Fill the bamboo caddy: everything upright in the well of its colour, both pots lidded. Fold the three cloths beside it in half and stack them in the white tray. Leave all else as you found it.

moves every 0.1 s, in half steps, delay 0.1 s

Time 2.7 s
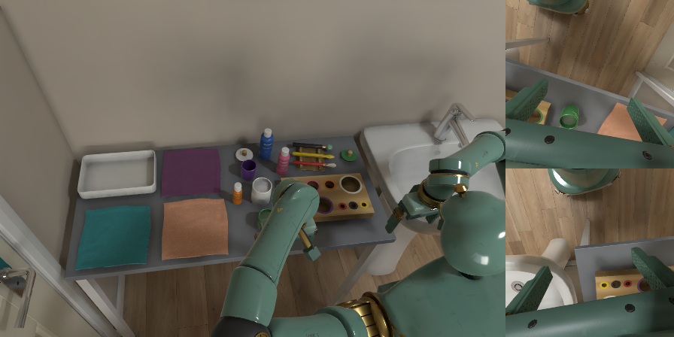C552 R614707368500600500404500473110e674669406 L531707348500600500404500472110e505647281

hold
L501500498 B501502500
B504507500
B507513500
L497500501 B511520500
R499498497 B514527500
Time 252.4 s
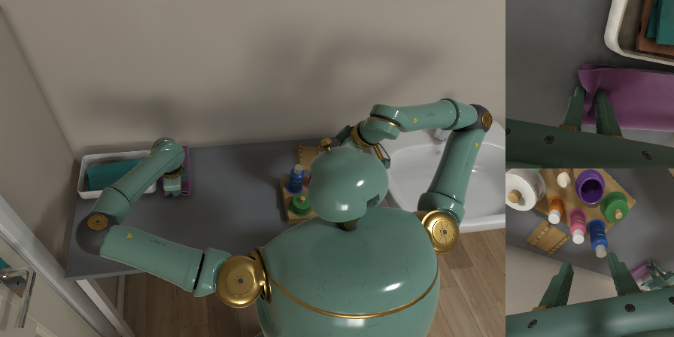C552 R565697413466591523444500417048e651664422 L454748417499599513487487598013e429684342

L499502504500500500495
L498504506
L499504504
L499504504
hold
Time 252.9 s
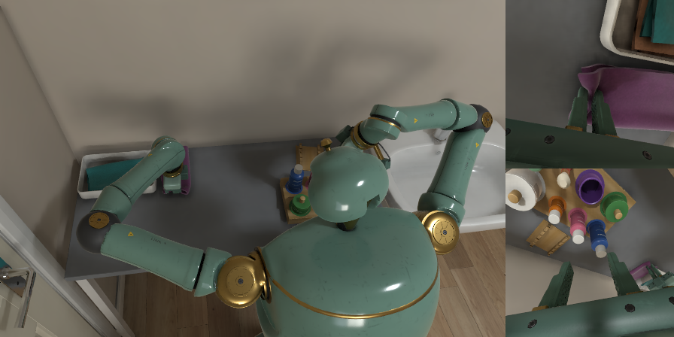C552 R565697413466591523444500417048e651664422 L454748418498599513487487598008e429683344

hold
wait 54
L500494504
L499482508498500499500
L498468510
L498456510
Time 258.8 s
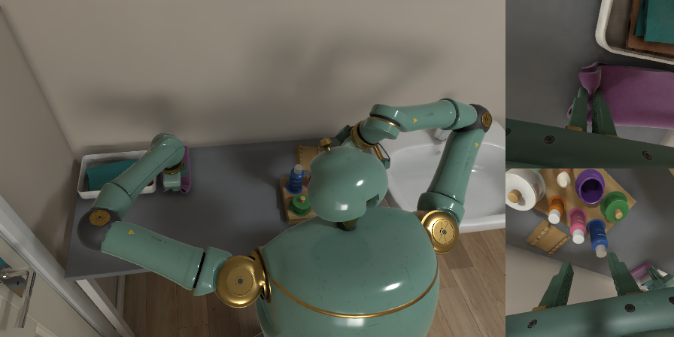C552 R565697413466591523444500417048e651664422 L454746419499599512487488598008e429682344

L500450511
L500450511
L500450511497500501500e506484511
L497450512e510480513
L499448514500496500500e512474513
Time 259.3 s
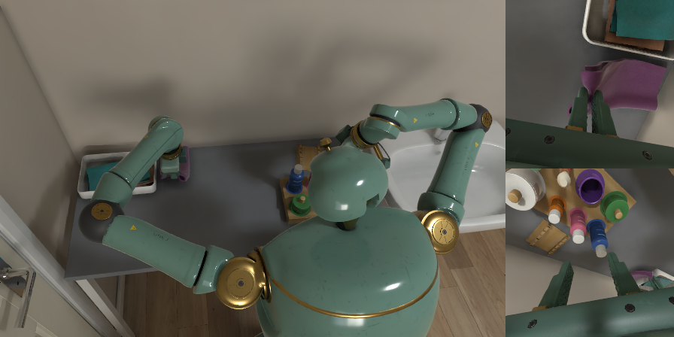C552 R565697413466591523444500417048e651664422 L453733422499599511487489599008e431677346

L499444514502492501500e511476511
L497442518502490501500
L496440520504488501500
L497440523504486501500
L498440521504486500500
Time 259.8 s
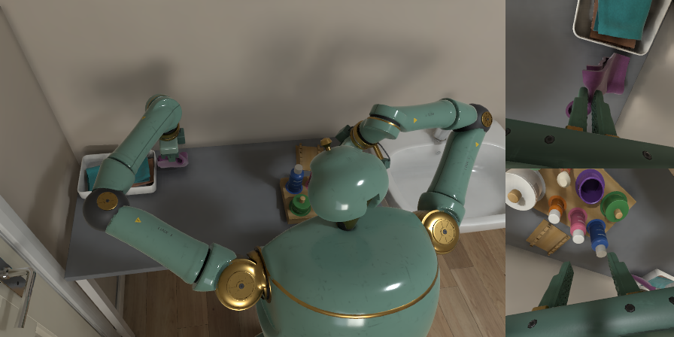C552 R565697413466591523444500417048e651664422 L453717427497599513479487597008e435670350

L497444518504482500500
L494452515506476502500
L494458510506470502500
L495464507506468500500
L494466504506466500500e509484499
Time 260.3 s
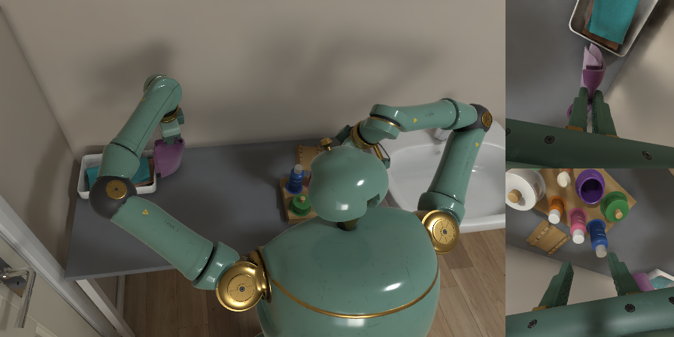C552 R565697413466591523444500417048e651664422 L451704431493598516459482589008e439662352

L494466504506466502500
L491468505506466502500
L486470503508466501500
L475478497508466501500
L464484492507466503500
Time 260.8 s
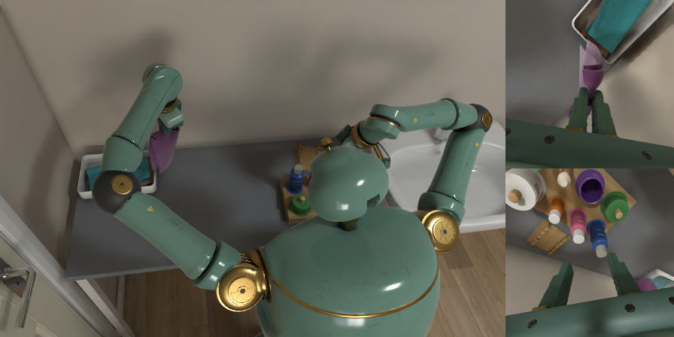C552 R565697413466591523444500417048e651664422 L449697433488597519436478573007e442657352

L458488492509468506500
L456488491509468506500
L454490490509466504500
L454488490509466504500
L452490490509466506500e496502490
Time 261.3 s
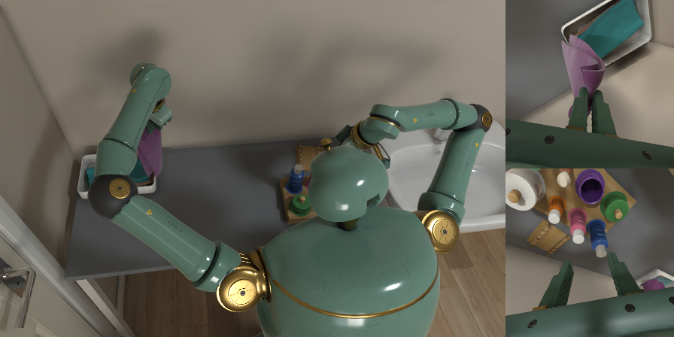C552 R565697413466591523444500417048e651664422 L437693431478595521416470545007e442655348

L452490490509466506500
L452492490507466505500
L451492489506468507500
L446496489504468506500
L444498489503466508500
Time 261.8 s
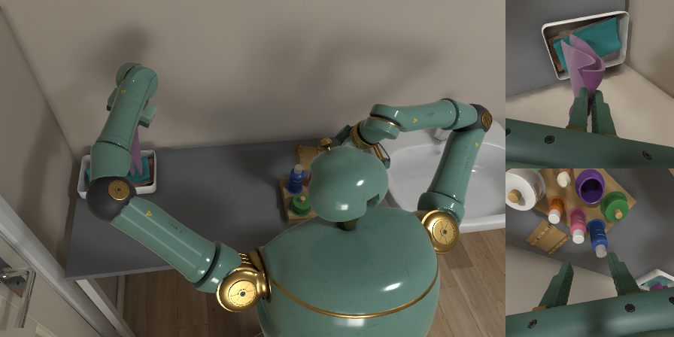C552 R565697413466591523444500417048e651664422 L424691428467592519408464516007e442654346

L444500489501466507500
L444498489501466507500
L444498490503466508500
L444498489503466510500
L449500488501472507500e503508520
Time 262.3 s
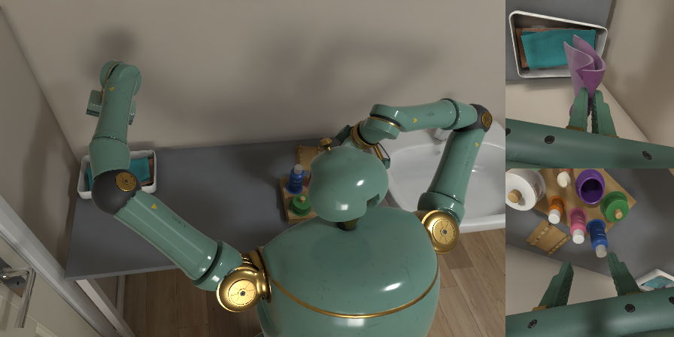C552 R565697413466591523444500417048e651664422 L408691426457590509410459485007e443654350

L455500489500478504500e498516516
L458502487501486503500e496512511
L460502488
L460500488501498503500
L460502488499496502500
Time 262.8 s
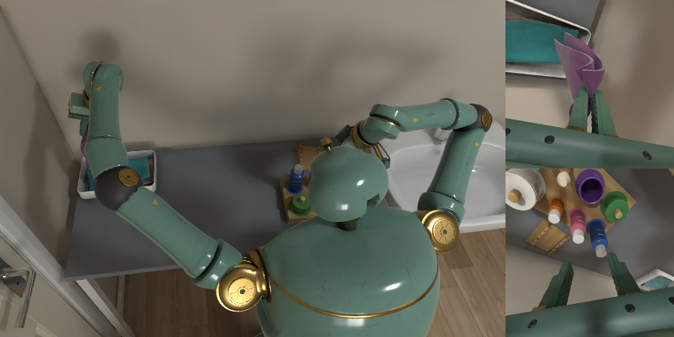C552 R565697413466591523444500417048e651664422 L396692423454589503414457473007e443656354

L460504486
L462502487500498500500
L462502487500496500500
L466504489
L477508493
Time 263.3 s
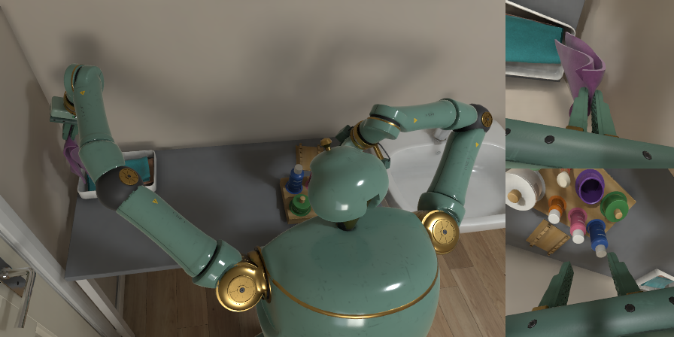C552 R565697413466591523444500417048e651664422 L385693420454589501415457470007e442659356

L487512495
L493514497
L496516499
L500510500
L501502498
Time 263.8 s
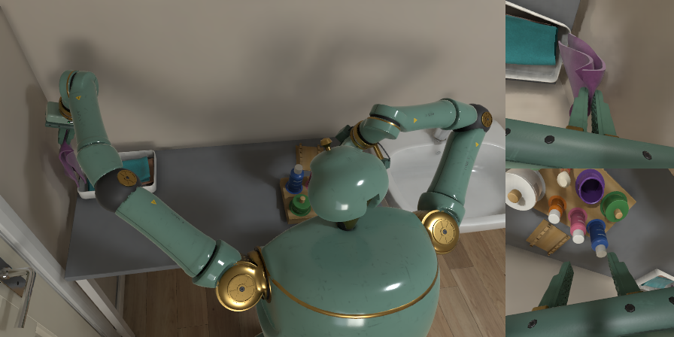C552 R565697413466591523444500417048e651664422 L382697420454589501415456470007e441662356

hold
hold
hold
hold
hold
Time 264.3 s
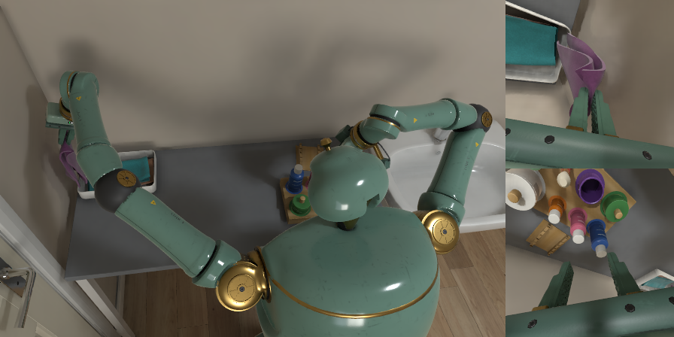C552 R565697413466591523444500417048e651664422 L382697419454589501415456470007e441662356

hold
hold
hold
hold
hold
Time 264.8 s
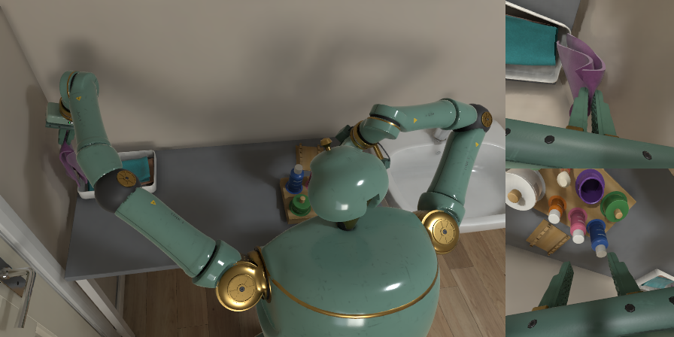C552 R565697413466591523444500417048e651664422 L382697419454589501415456470007e441662356

hold
hold
hold
hold
hold
hold
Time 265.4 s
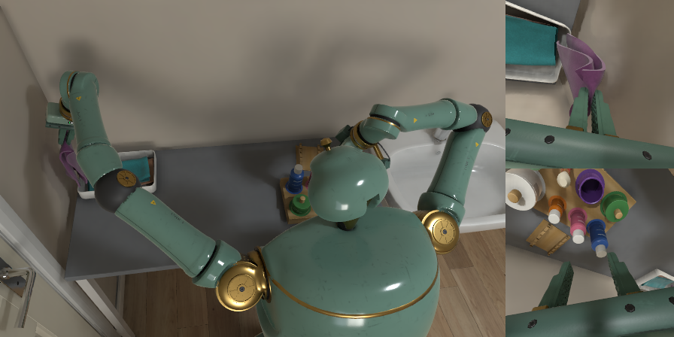C552 R565697413466591523444500417048e651664422 L382697419454589501415456470007e441662356

hold
hold
L508504501
L514510503
L518512503502498501500
L520512504
